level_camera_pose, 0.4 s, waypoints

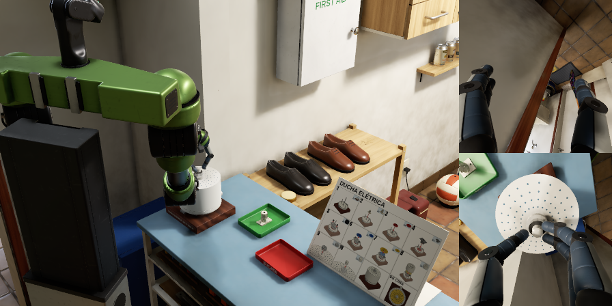R -136 1049 1763, 0 100 0, -95 0 -32, 21, tips 0 -20 146, 12 18 147, -12 18 147. L -855 1017 1924, -21 88 43, -37 33 -87, 126, tips 0 75 145, 12 -74 147, -12 -74 147. Base. Camera 2129, -1 49 87, 100 2 0
R466762691500600500405500468021t500500500i500500500m500500500 L286754731479588543463533413126t500500500i500500500m500500500 B500500500

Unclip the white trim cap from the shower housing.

R466763691500600500405500468021t500501499
